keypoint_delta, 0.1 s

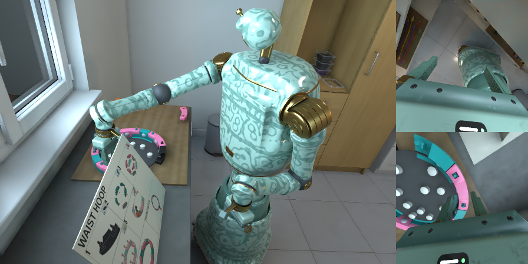R -297 656 768, 0 100 0, -30 0 -95, 41. L 204 789 580, 0 100 0, -45 0 89, 110. Base. Camera 1533, 5 54 84, 100 -8 0

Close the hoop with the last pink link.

R499498500499501500499501500 L500499500499500500499500500 B500500500
